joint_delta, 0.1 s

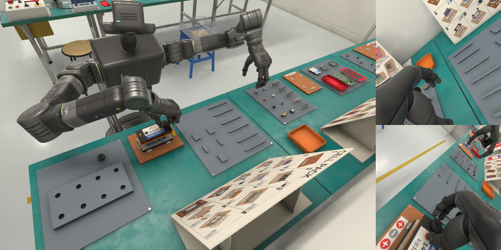R joints 121 29 -74 94 117 -77 -26, 503 -9 81, 0 0 -100, -10 100 0, 31, tips 15 23 125, 24 69 125, 6 69 125, -10 40 66, -21 39 60. L joints 136 77 -74 107 89 -95 31, 504 388 147, 0 -1 -100, -100 -1 0, 74, tips 15 -2 124, 24 -91 126, 7 -91 125, -10 -40 66, -21 -39 59. Torso joints 73. Base. Camera 960 -217 639, -55 37 -75, 50 86 5

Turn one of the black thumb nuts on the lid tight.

R480423527373589349217501t500500500i500500500m500500500r500500499l500500500 L504499503499502496500499t500500500i500500500m500501500l500500500 T498 B500500500
